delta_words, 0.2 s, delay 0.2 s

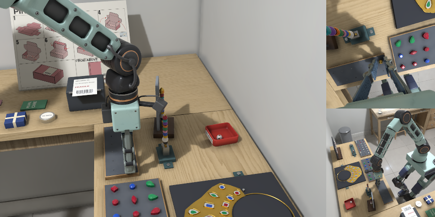R -96 559 661, -1 100 -1, 16 -1 -99, 24. Base. Camera 594, -1 52 85, 100 2 0

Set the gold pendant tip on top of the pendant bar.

R right 0 close 24 B500500500
